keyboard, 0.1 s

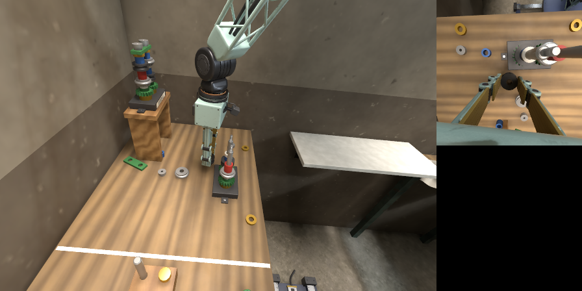R 4 495 563, 0 100 1, -22 1 -98, 48. Base. Camera 566, 5 62 78, 100 -8 0

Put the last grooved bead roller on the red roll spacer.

> d1 r23 s2 q2 x13
